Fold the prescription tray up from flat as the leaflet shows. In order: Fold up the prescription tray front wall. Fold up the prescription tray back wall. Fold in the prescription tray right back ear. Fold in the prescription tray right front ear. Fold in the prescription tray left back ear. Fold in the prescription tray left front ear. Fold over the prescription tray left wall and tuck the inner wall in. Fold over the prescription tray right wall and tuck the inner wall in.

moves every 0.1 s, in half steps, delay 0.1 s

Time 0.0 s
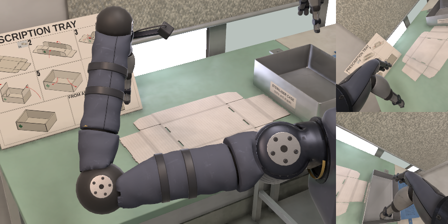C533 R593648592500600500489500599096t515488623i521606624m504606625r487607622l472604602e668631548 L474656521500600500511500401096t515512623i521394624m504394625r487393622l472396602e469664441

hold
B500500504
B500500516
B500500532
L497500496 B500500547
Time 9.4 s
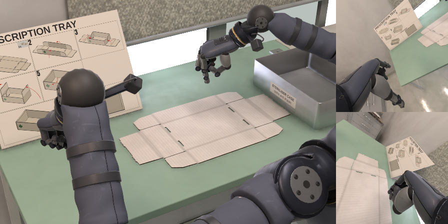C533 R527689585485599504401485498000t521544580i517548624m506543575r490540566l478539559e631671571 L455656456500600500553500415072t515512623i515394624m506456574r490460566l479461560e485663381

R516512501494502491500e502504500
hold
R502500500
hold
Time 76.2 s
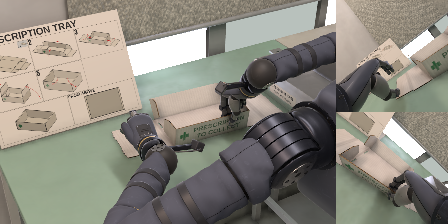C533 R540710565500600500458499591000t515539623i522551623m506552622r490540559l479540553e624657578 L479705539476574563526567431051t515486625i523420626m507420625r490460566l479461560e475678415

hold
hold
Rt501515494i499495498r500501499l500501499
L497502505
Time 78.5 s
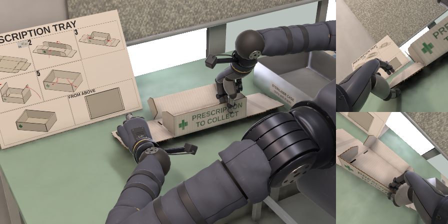C533 R539702568509597479459522589000t515539623i523552624m506553623r490543556l478542551e623653578 L476712546477574563525567430051t515486625i523420626m507420625r490460566l479461560e476683421

R506522487517500507500 L500496498
R506522487518500509500
R506524489518500509500 L500496500t499500500
R506524489515500508500e500508498
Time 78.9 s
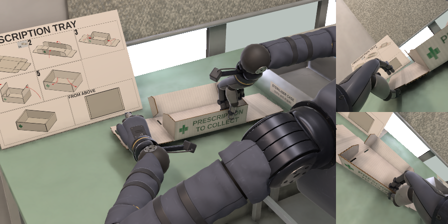C533 R540707566504600492459509591000t515539623i523553624m506553623r490543556l478542551e624656578 L475711548477574563525567430052t515487625i523420626m507420625r490460566l479461560e476683422

R503522493511500504500 L500498500
R502518498 L502492500500502500500
L507472503500504500500
R504512501 L515450508500508500500
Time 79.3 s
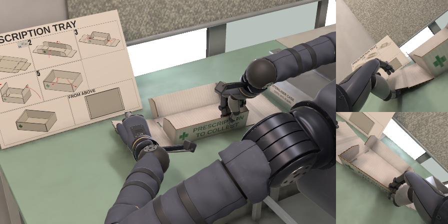C533 R540710565499600501458499591000t515539623i523552624m506552623r490543556l478542551e624657578 L476710548477574563525567430052t515487625i523420626m507420625r490460566l479461560e476683422

L523440514498512500500t500499499
L529438517498514500500
R503512504 L538440522500514498500
L547446525500514498500t501498500
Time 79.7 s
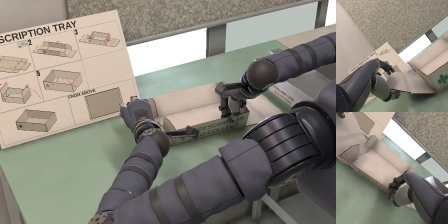C533 R540710565499600501458499591000t515539623i523552624m506552623r490543556l478542551e624657578 L480699550482574565519567428053t514488624i523420626m507420625r490460566l479461560e472677424

L553454528500516500500t501497500
L556466529500516500500
L558478531500514500500e495496543
Rt500518493m500497500 L558488533500512500500t502497501
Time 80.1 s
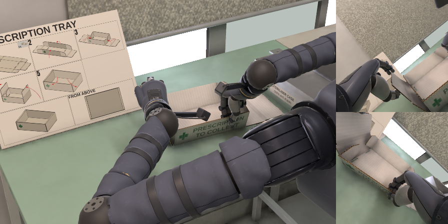C533 R540710565499600501458499591000t515539623i523552624m506552623r490543556l478542551e624657578 L491689555489574566511567427053t514488624i523420626m507420625r490460566l479461560e470674431

L556498531500512500500
L545504525
L505502503500496498500
L464500480500486498500t503498500
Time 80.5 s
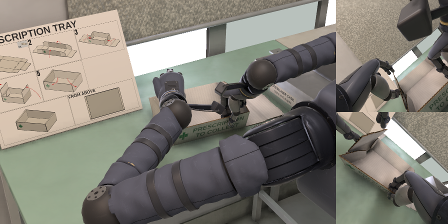C533 R540710565499600501458499591000t515539623i523552624m506552624r490543556l478542551e624657578 L503687561494574567506567426052t513486625i523420626m507420625r490460566l479461560e470676439

L451504462496482499500t503499500
L458508454491480497500t502501500
L469512446488480498500
Rt500514495i499494498 L479516445483480497500
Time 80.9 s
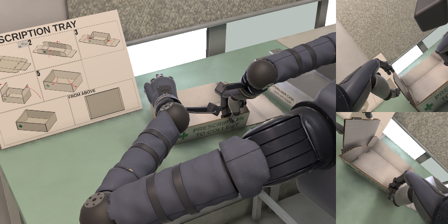C533 R540710565499600501458499591000t515539623i523552624m506552624r490543556l478542551e624657578 L495688554487576564515565425049t516484625i523420626m507420625r490460566l479461560e470674432

R502506502t500505499i500498500m500499500 L493512461485488496500t499502500e495478485
R503502504t500499500i500501500m500501500 L507504481487496496500
R501502504t500498500i500502500m500502500 L512500490487498496500
R501500504t500501499i500500499m500501500 L514500489488500498500
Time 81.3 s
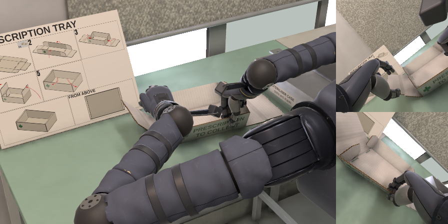C533 R540710565499600500458499591001t515537624i523552625m506552624r490543556l478542551e624657578 L493690545484583554524556421051t516486625i523420626m507420625r490460566l479461560e469670427

R502496500t500501499i500501500m500501500 L514500489489500498500
R502488500t500497499i500504500m500504500 L514500488489500498500
R506470499t499491500i501512501m500510501r500498504l500499502 L514500488489500496500
R514456502t499493501i500509501m500507501r500499504l501497503 L514500488487500496500
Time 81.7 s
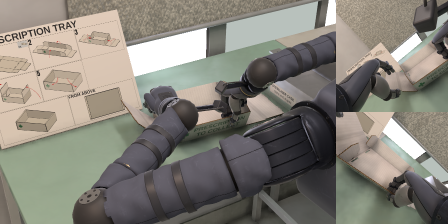C533 R541709565500600500459500591004t515536623i523555624m506555624r490543556l478542551e624657578 L496690542486587547525549417052t516487625i523420626m507420625r490460566l479461560e468669429

R523454504502500502500t500493501i500509501m500509501r500497505l501498505 L517500491487500496500
R532460509509500503500m500506501r500499506l500499503 L522502496485498494500t499498500i500501500m500501500
R544470519515498508500t500495500i500506500m500508500l500500502e550478510 L532508511479496493500t499499500
R558484529522496511500t500497500i500503500m500504500l500500502 L542512523472492490500
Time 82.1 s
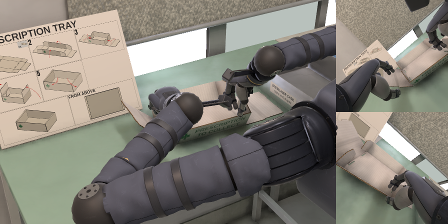C533 R545700566499600503458497591024t515527624i523566625m506566625r490540562l479539556e628653579 L499691540489592538528540413051t515486625i523420626m507420625r490460566l479461560e468668432

R564490534526496512500t500495500i500505500m500505500r500500502 L552514532470490489500t500499500m500501500
R564494534526496512500i500504500l501500502 L554516534468490489500e519508612
R562496530526498512500t500495500i500505500m500505500 L552516532468490489500t500495499i500503499m500503499r500500499l500500499
R561500526527498514500l500500502 L547514529470492489500t500498500i500503500m500502500r500499500l500499500
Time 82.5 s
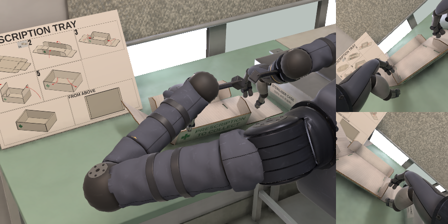C533 R558697574490597521457477587035t515522624i523572625m506572625r490540565l478539558e645651581 L510694545494598517536518408049t515485625i523421626m506421625r490460566l479461560e470671454

R556510521529498515500t500495500i500504500m500504500e575510487 L534518521478494491500t500494499i500503499m500503499r500500499l500500499
R554520517531498515500i500504500m500503500l500500501 L518518511489496496500t500501500i500499500m500499500r500500501l500500501
R551524514531498515500t500496500i500504500m500504500 L505510503t500501500i501500500m500500501
R546522511529498513500 L500504498i500500501m500500501
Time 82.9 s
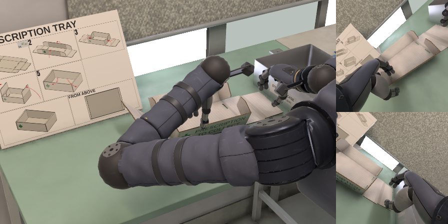C533 R570699580479589541460454579044t515517624i523577625m506577625r490540566l478539560e661654578 L518698549500600500541500409042t515481624i523424625m506424625r490460566l479461559e475672468

R527514506518498509500
hold
hold
R498500500
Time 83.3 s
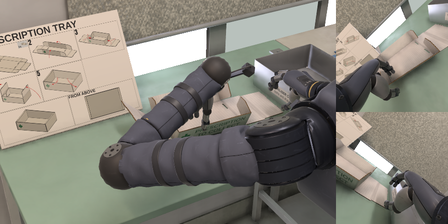C533 R576701582472581552462441572049t514515624i523579625m506579625r490540566l478539560e669657575 L518699549500600500541500409044t515483624i523424626m506423626r490460567l479461560e475673468

hold
hold
R502498500
L502498498
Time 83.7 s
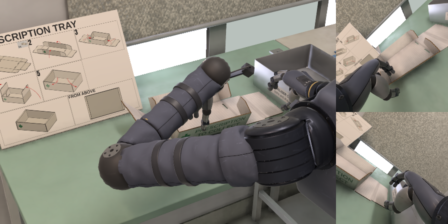C533 R576701582472581552462441572049t514515624i523579625m506579625r490540566l478539560e669657575 L518699549500600500541500409044t515483624i523424626m506424626r490460567l479461560e475673468

hold
hold
hold
R490504500504500501500 L498506511t500499500i500501500m500501500
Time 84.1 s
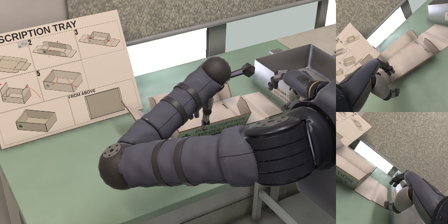C533 R576701582472581552462441572049t514515624i523579625m506579625r490540566l478539560e669657575 L518698549500600500541500409044t515483624i523424626m506424626r490460567l479461560e475673468

R479506497507500503500t501499500i500501500m500501500 L495514521500498500500t500497500i500503500m500503500
R475508496509498505500 L497522521t500494499i500504499m500503499r500500499l500500499
R475508498509498505500 L498526514t500497500i500504500m500504500
R477510498509498505500t500499500e468512505 L499528508t500497500i500503500m500502500
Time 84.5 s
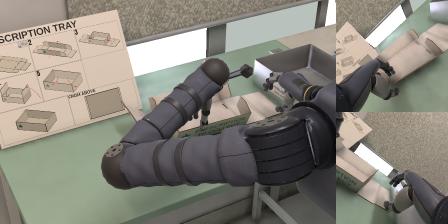C533 R572702581470577556463437568050t515514624i524580625m506580625r490540566l478539560e665660575 L517702552500600500542500409037t515479624i523427625m506426625r490460566l479461560e476674470

R477508496507498505500 L499530504t501492499i500505499m500505499r500500498l500499498
R486504498505500503500 L497532505t500499500i500501500m500501500r500500501l501500500
L497532505t500495499i500504499m500504499r499500500
R500500500 L499520504t499501501i500500501m500501501r500500501
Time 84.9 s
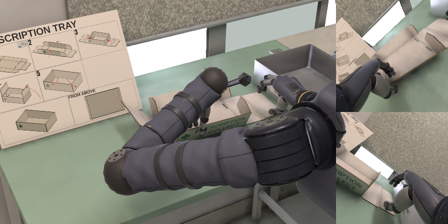C533 R568704581468574559465433565051t515514624i524580625m506580625r490540566l478539560e659662576 L517708553500600500542500409028t516474624i523431625m506430625r490460565l479461558e477677469

Lt500495499i500503499m500503499r500500499
Lt500501501i500499501m500500501r500500501
Lt500498500i500504500m500504500
Lt500498501
Lt500496500i500506500m500505500
